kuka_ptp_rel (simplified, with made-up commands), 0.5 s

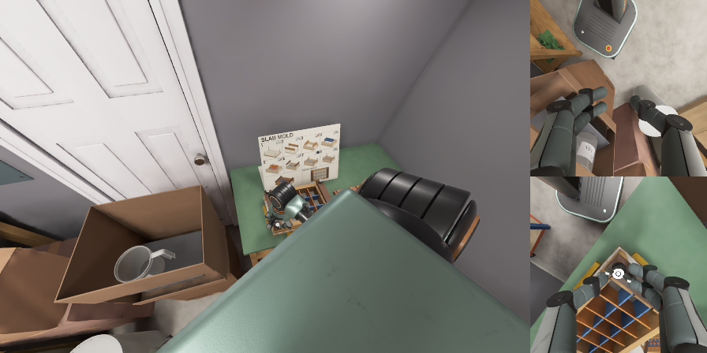R joints -21 12 119 11 -97 -13, 300 -277 957, 0 0 -100, 95 32 0, 26, tips 0 -22 146, 12 21 147, -12 21 147. L joints -44 1 136 1 -92 -62, 186 240 981, 0 0 -100, -46 89 0, 30, tips 0 24 146, 12 -23 147, -12 -23 146. Torso joints 934. Base. Camera 108 -47 1687, 46 -38 -80, -63 -77 0

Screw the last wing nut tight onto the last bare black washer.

R: PTP_REL {A1 -0.24, A2 0.04, A3 0.13, A4 -0.10, A5 -0.04, A6 27.17}
R: GRIP(12.3)
R: SET_thumb({thumb_x 0.0, thumb_y 6.9, thumb_z -1.9})
R: SET_index({index_x 0.0, index_y -5.8, index_z -1.5})
R: SET_middle({middle_x 0.0, middle_y -5.1, middle_z -1.5})
L: PTP_REL {A1 0.00, A2 0.06, A3 -0.01, A4 0.05, A5 0.00, A6 0.04}
L: GRIP(29.9)
